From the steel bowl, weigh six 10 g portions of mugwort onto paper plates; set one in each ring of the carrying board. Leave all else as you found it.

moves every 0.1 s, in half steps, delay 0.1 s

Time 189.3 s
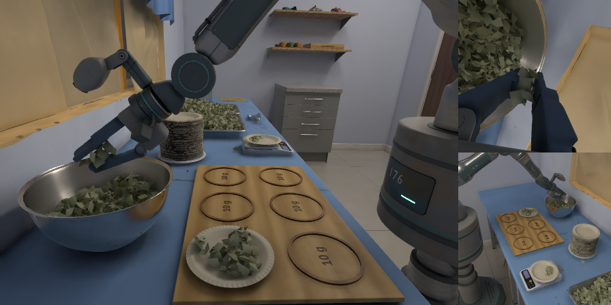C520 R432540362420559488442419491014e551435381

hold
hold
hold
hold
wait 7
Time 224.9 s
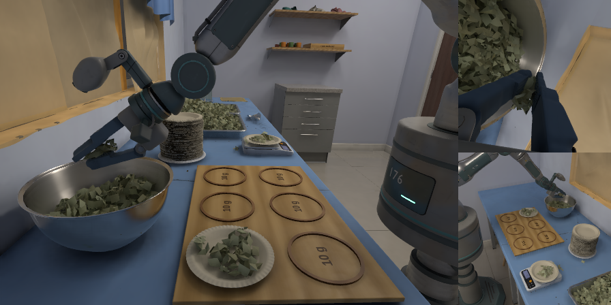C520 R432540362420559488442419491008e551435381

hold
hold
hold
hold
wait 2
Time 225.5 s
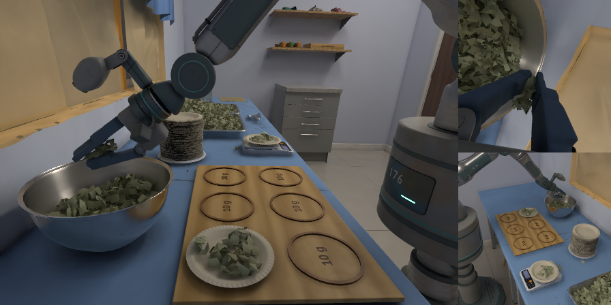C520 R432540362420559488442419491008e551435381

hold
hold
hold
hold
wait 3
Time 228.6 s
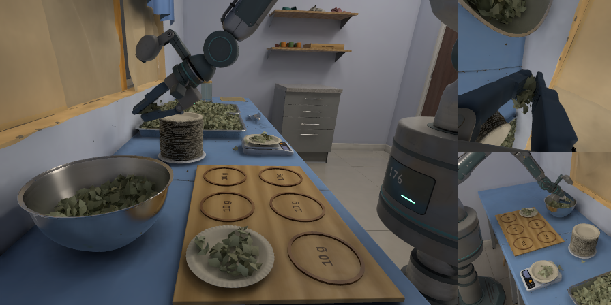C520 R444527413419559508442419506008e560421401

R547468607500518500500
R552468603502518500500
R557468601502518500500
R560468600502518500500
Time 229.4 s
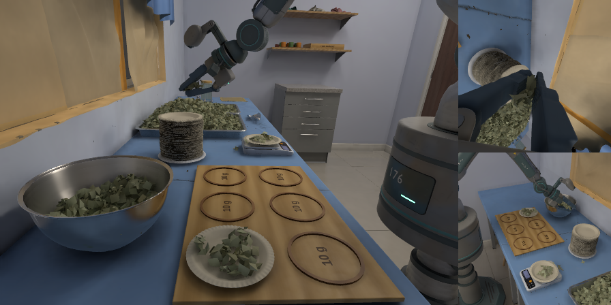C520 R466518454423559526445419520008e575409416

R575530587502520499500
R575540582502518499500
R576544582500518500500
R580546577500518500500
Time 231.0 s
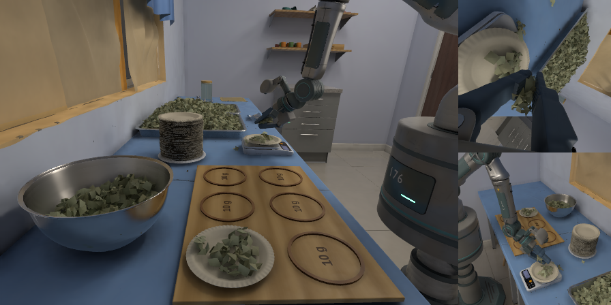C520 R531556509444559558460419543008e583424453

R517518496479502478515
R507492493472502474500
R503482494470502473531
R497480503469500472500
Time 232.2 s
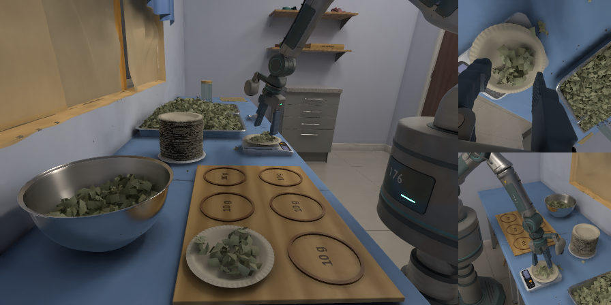C520 R530558513475593527438463569073e586422453

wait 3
R503498494
hold
hold
R501496499
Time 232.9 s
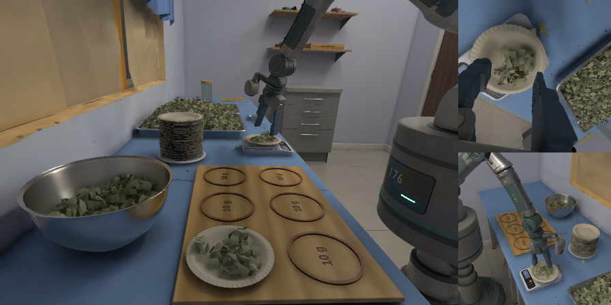C520 R530558512475593528438463569073e586422453

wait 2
R519492461499496499500
R540488423499494499500
R553488397497494497500
R553496402497494497500
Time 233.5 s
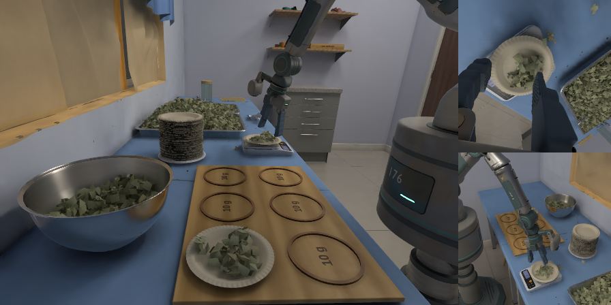C520 R535557503475593526436464567073e587418450

R537502435
hold
R501498496499500499500
hold
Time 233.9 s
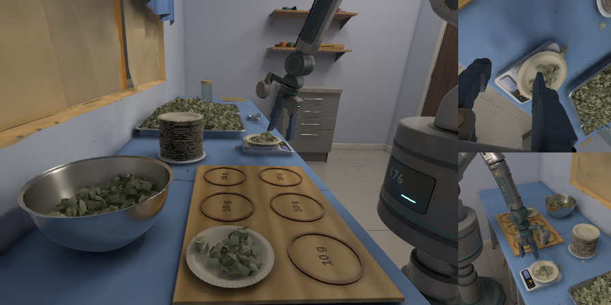C520 R541557492475594525434465566073e589413445

hold
hold
R459490482500492500497
R416484462500482500500
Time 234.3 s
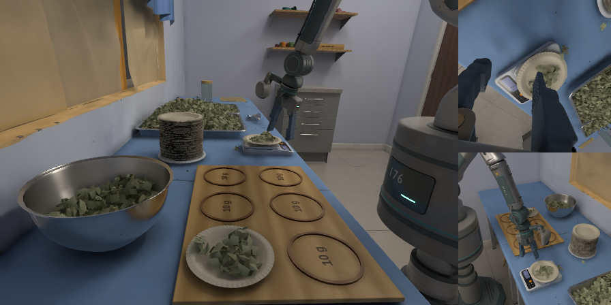C520 R540557492476594524433466566073e589413445

R390480445500478500500
R392480441500478500500
R398480437500478500500
R400480434500478503497
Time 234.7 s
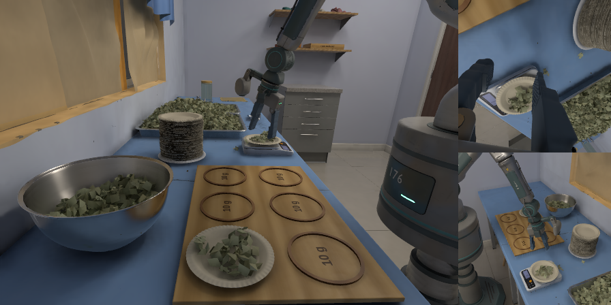C520 R519554482473594521424466556070e581414438

R404480429500478503500
R404480425499480503500
R409480420500480500500
R411482417498480501500
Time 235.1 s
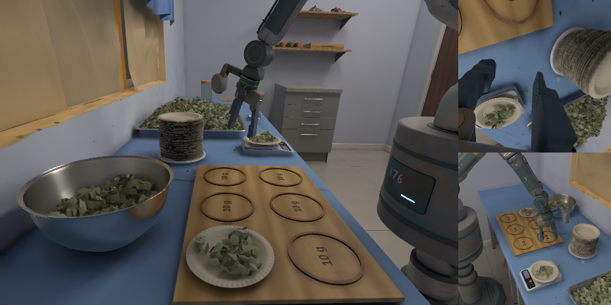C520 R500550468470594517417466545067e574416430

R416482413498478501500
R420482412499480503497
R422480407501480502500
R426482405501480502496
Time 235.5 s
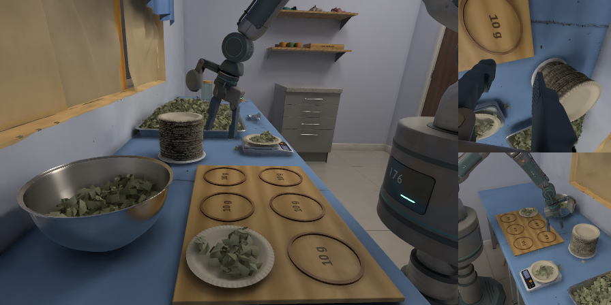C520 R483547451468594512412466533065e567418422

R429482402498480501500
R433482402498480501500
R436480398499482502500
R441484395500482502500
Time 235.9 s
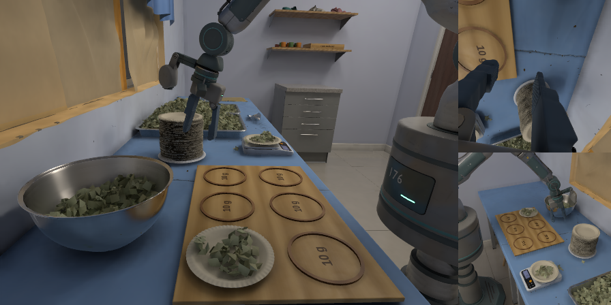C520 R469544431467594508408467520063e562421412

R445484393500482502497
R448482392498480500500
R453482388498482500500
R455482388498482502500
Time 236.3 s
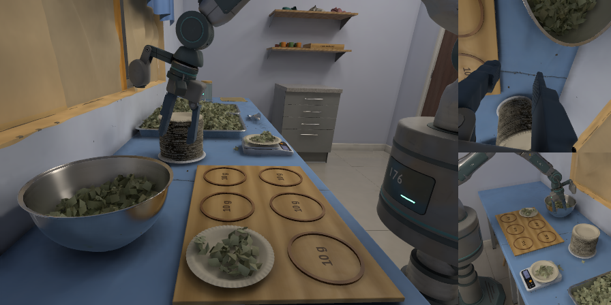C520 R457541410467594503406467508060e557425403

R458484387500482502500
R464484386500482502497
R467486383498482500500
R471490384498482500500
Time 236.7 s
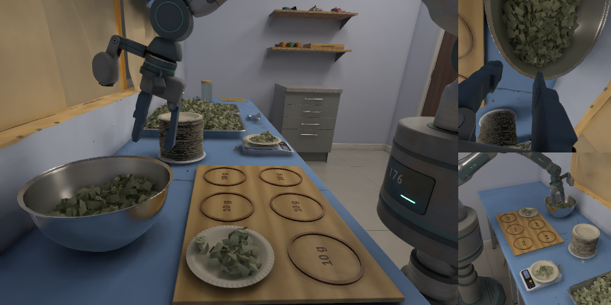C520 R449539387466594500406466497057e554429392

R474502385498482502500
R480512392500484502500
R489512431
R498504471
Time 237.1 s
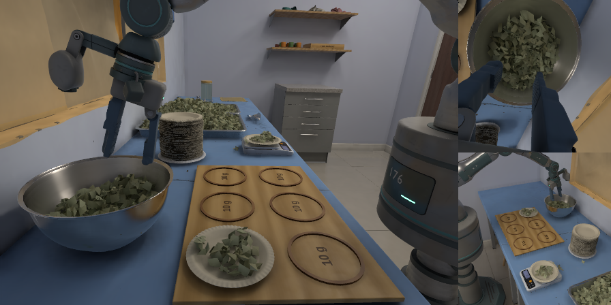C520 R444540365467594496407466486057e551436382

hold
hold
hold
hold
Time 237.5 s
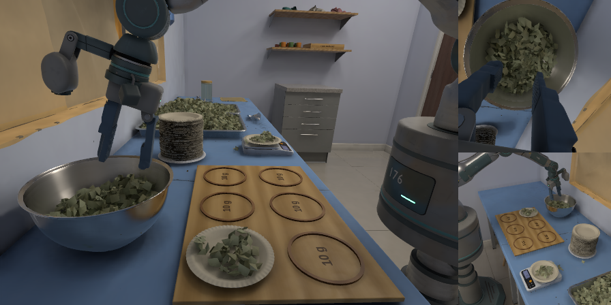C520 R444540363466594495407466486057e550437380

R502498502
R501498504
hold
R501496504
hold
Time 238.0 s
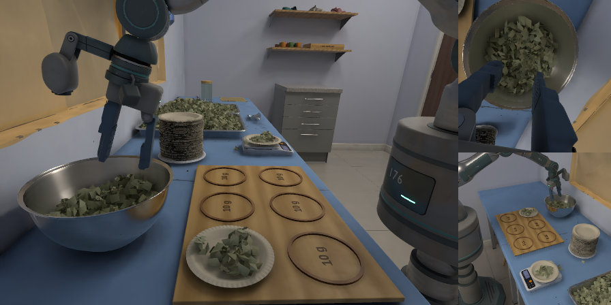C520 R444540364466594495407466486057e550437380

hold
hold
R464526495499498508500
R427554490498500514500
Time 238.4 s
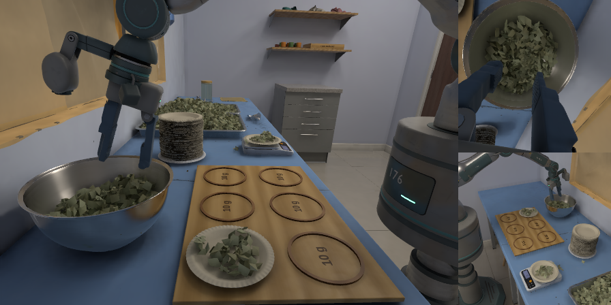C520 R443540364466594495407466486057e550437381

R405578488498500516500
R407576488497500518500
R432578492498500516500
R458580494
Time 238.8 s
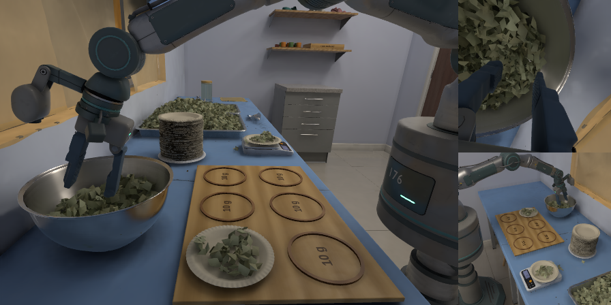C520 R425555361457590494411456486057e542458379

R482580497499500506500
R496576499499500504483
R506552501
R512528502500500502467
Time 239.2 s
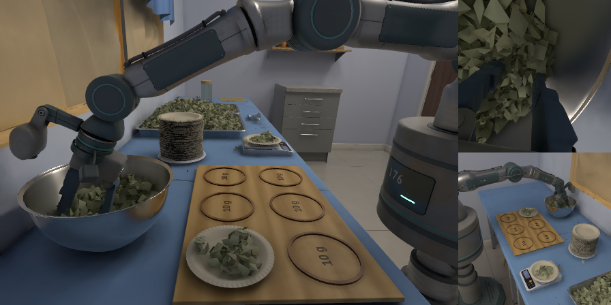C520 R421571361454589494412454487056e539477379

R514514502
R516512502500500502478
R516510504
R514508504
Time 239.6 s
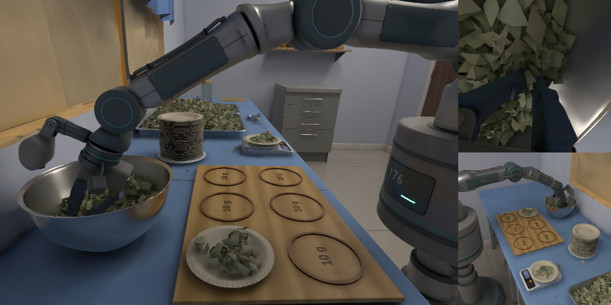C520 R424574361453588493413453487007e539476379

R510504503
R506500501
hold
R504492501
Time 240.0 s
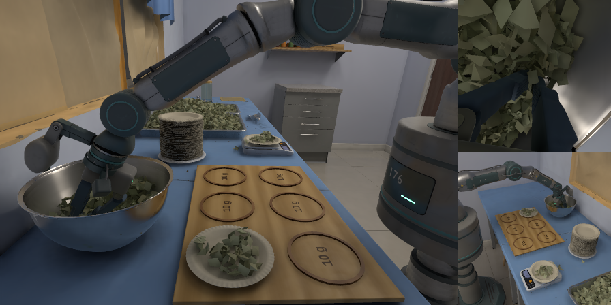C520 R425575361453588493413453487007e539475379

R504464501
R504430501
R506410501499500508500
R512412502498500516500
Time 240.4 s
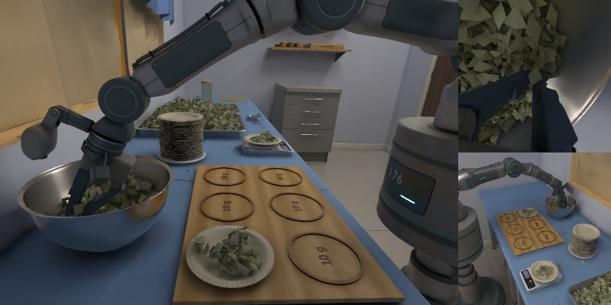C520 R425567361453588493413452487007e540469379

R516422502496500526500
R518430505495500532500
R522438503495500536500
R522438503495500536500
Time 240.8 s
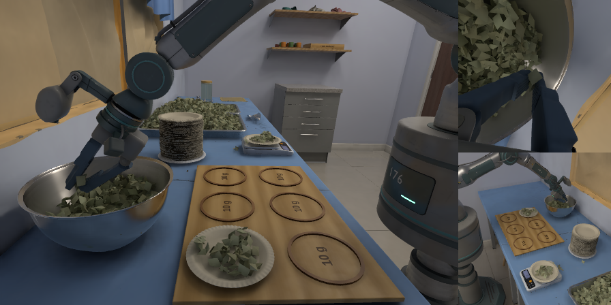C520 R428552362437577491423437488007e545449380

R522436503495500536500
R520440505495502534500
R514460502497500522500
hold
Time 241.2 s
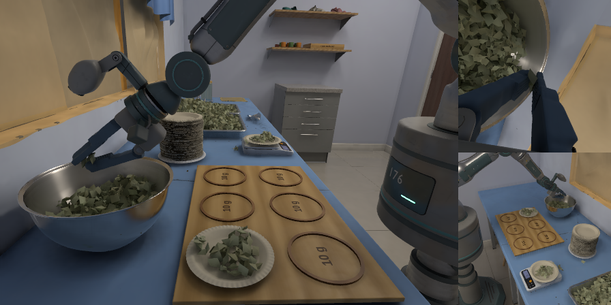C520 R432541362421560488441420491007e550437381

hold
hold
hold
R504496501
hold
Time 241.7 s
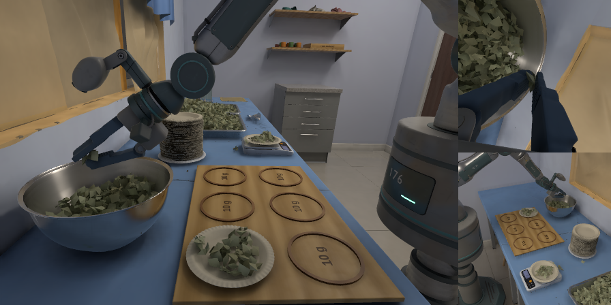C520 R432540362420559488442419491007e551435381

hold
hold
hold
hold
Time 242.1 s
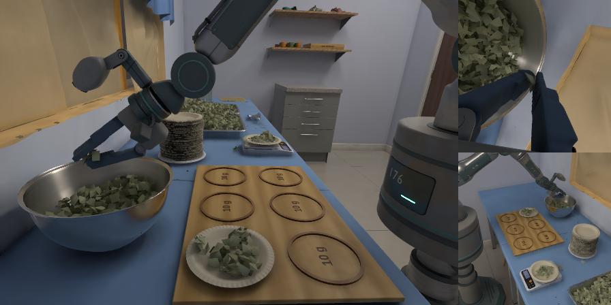C520 R432540362420559488442419491007e551435381

hold
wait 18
R504494513500502500500
R506490529500504500500
R509484554500508500500
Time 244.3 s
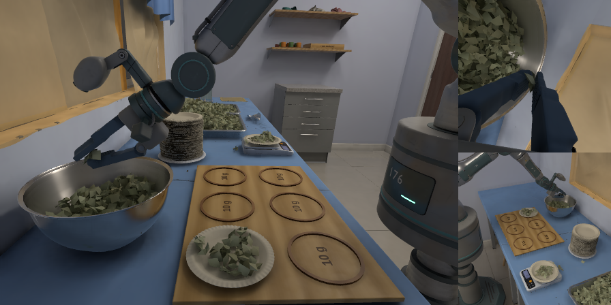C520 R432540364420559489442419492007e551435381

R512480574500510500500
R517474595500514500500
R522470607500514500500
R526468612500516500500
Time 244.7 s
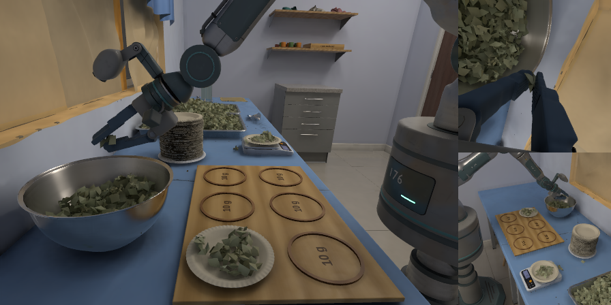C520 R434536379419559495441419496007e553431387

R529468614500516500500
R531468613500516500500
R537470612500518500500
R539468611502518500500
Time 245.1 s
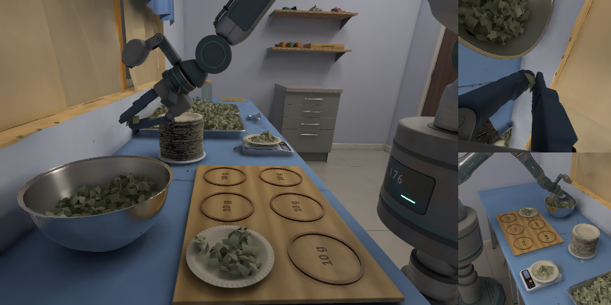C520 R440530401419559503441419503007e558424396

R543468608502518500500
R546468606500516500500
R549468605500516500500
R552468604500518500500
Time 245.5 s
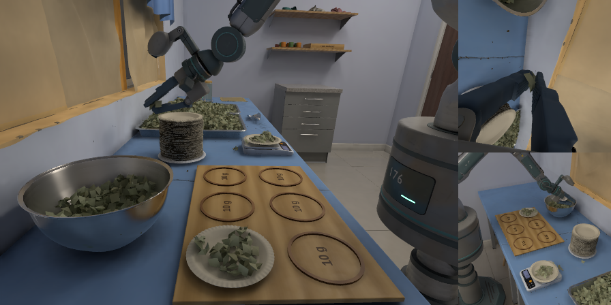C520 R448525423420559512442419509007e564418405

R554468602502518500500
R557468600502518500500
R563474600502518500500
R568486598500518500500
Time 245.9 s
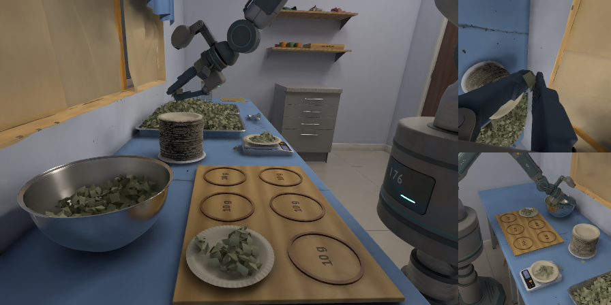C520 R459519444422559521443419516007e571412412

R569498596500518500500
R571516592500520500500
R573528588502520499500
R574538582502518499500
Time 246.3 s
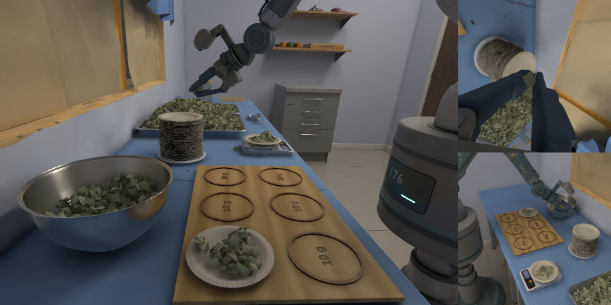C520 R472520463425559531446419523007e577409419

R577540580502518499500
R581544577500518500500
R583544574500518500500
R583544571500518500500
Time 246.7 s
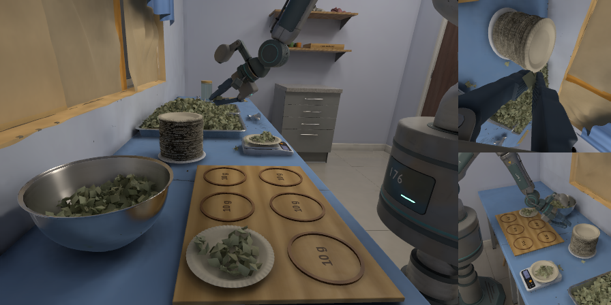C520 R487529479429559539449419529007e578411427

R585544568502518499500
R588546565502520499500
R590544562502520499500
R592546559500518500500
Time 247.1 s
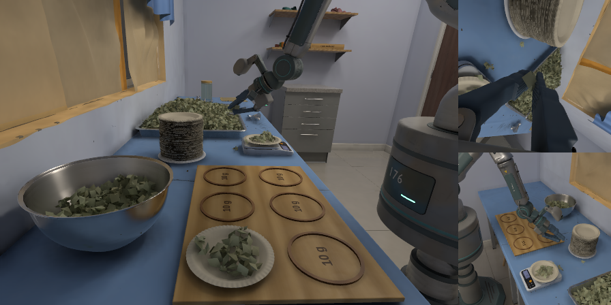C520 R504538493435559548453419535007e580414437

R594546556500518500500
R597548552500520500500
R592546547502518499500
R575552536501516499500
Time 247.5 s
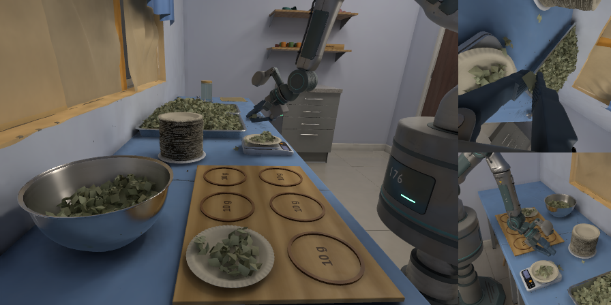C520 R522548505441559556458419541007e582420447

R555556524500512497500
R533542506488506489500
R520518496478502480515
R508490494472500474500
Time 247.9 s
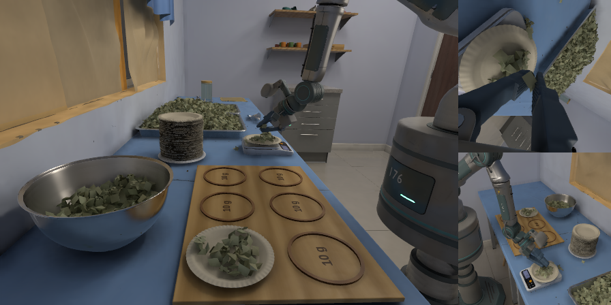C520 R532558509447564556457423547007e583426455

R501482496470500473531
R494480503469500472500
R490484508469500472516
R487492515469500472500
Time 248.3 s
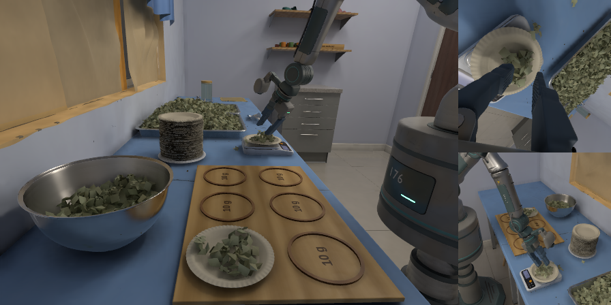C520 R532556509462583541444444561043e587419451

R485498516472500474520
R492500512482500484500
hold
R503496497
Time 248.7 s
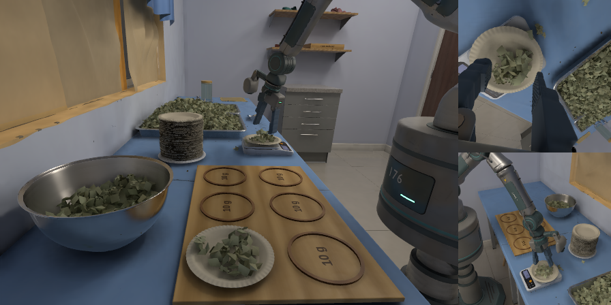C520 R529556512475593527437463568072e586421452

hold
R501498499500500500500
hold
hold
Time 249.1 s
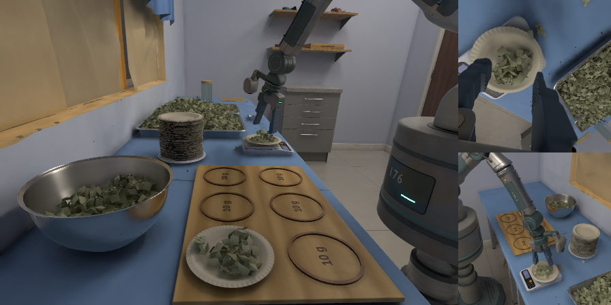C520 R529556512475593527437463568072e586421452

hold
R501496499
hold
R501494496
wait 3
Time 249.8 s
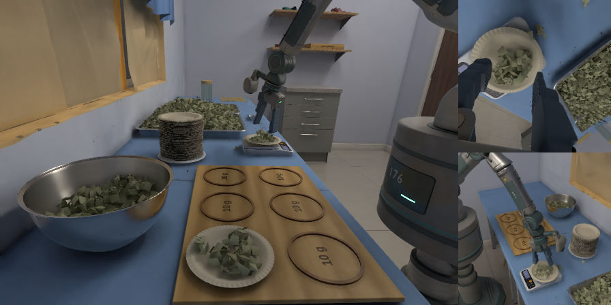C520 R529555512475593528437463568072e586420452

R522496461499498499500
R543496426497496497500
R558500399497494497500
R559508405497496497500
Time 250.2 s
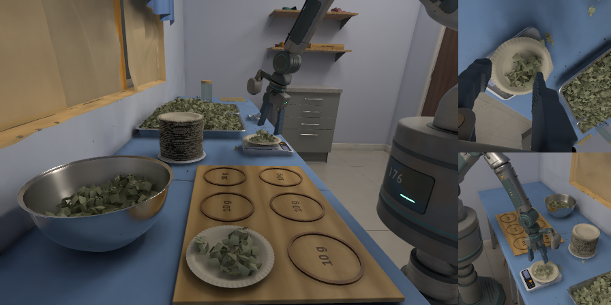C520 R534555503475593526435464567072e587417449

R540508436497498497500
hold
hold
hold
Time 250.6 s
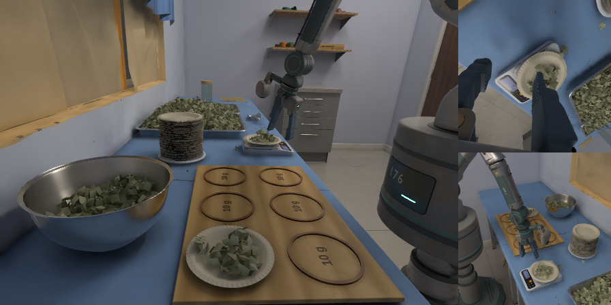C520 R541557492476594525434465567072e589413445

R501498499
hold
hold
hold
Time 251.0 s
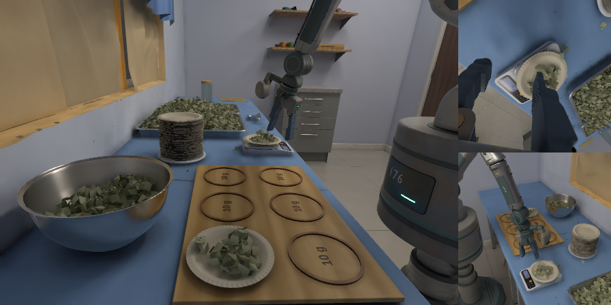C520 R541557492476594524434466567072e589413445

R459490479500490500497
R417484461500482500494
R390480446500478500500
R394480443500478500500
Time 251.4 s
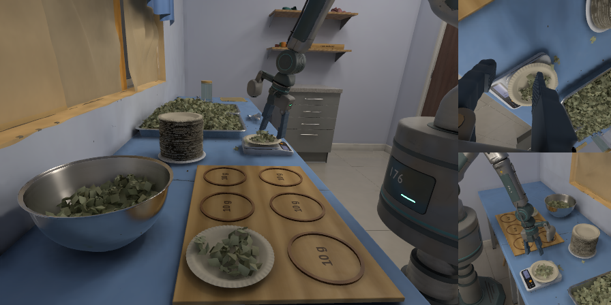C520 R530555488475594522429466562066e586413442

R396478436501478502500
R401480433500478503495
R403480427498478501500
R407480425498478501500
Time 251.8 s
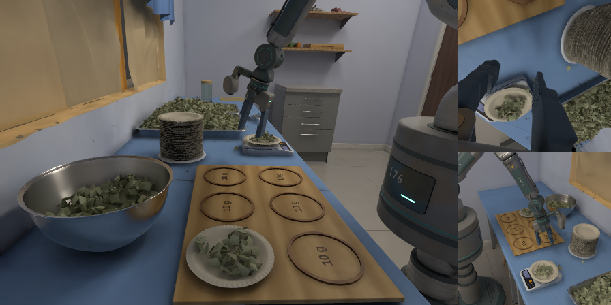C520 R510552475472594519421466550061e578415434

R407480421499480503500
R412482417499480503495
R416482413500480500500
R419482410500480500500
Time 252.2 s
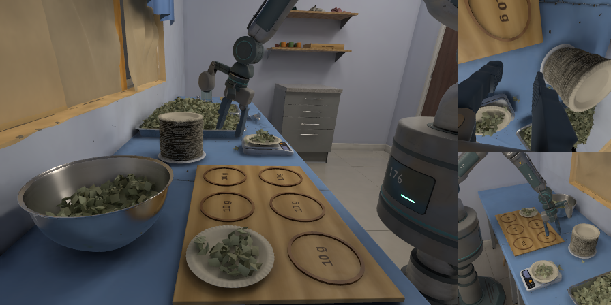C520 R491549460469594514414466539056e571417426

R423480409499480503500
R426480407499480503495
R429482404499480503500
R432482400500480500500
